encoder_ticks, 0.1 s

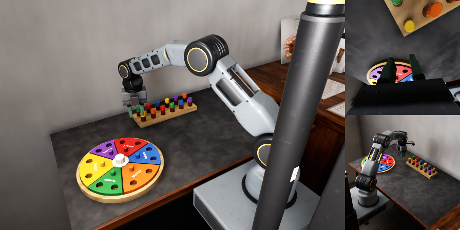R joints -22 43 72 0 66 41, 577 210 104, -1 0 -100, -33 -94 0, 34. Torso joints 480. Base. Camera -251 493 621, 74 -41 -53, -50 -87 -3
1798,2532,2870,2051,2794,2517,34,480,0,0,2048

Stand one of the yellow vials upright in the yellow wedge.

1844,2594,2766,2050,2836,2273,34,480,0,0,2048
